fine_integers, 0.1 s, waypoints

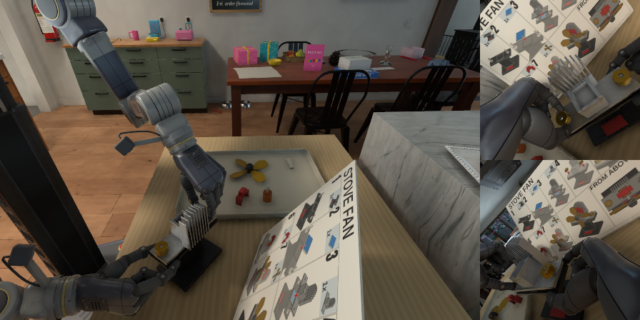R 539 -62 84, 15 97 -18, 99 -15 -1, 29, tips 14 18 124, 14 78 125, 6 45 63, -10 43 56, -22 41 51. L 557 55 113, -1 0 -100, -98 20 1, 11, tips 15 -29 124, 16 -66 125, 6 -44 68, -9 -40 61, -21 -40 55. Base. Camera 801 -249 497, -37 74 -56, 90 45 -1
53911,-6172,8424,-14651,-12473,-12185,2866,1377,1768,12428,1416,7794,12515,649,4475,6276,-994,4298,5570,-2169,4133,5123,55732,5525,11287,19807,-24284,-55,1107,1528,-2899,12382,1592,-6616,12504,649,-4397,6821,-936,-4019,6082,-2124,-3982,5527,0,0,0

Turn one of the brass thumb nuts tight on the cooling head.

53927,-6240,8407,-14686,-12548,-12105,1402,1526,5182,11423,1939,4204,11404,651,4477,6267,-1007,4327,5544,-2106,4060,5140,55762,5505,11322,28358,-13538,-22,1319,1548,-2638,12383,1588,-6597,12493,649,-4398,7024,-937,-4020,6284,-2094,-3982,5543,-22,-22,2
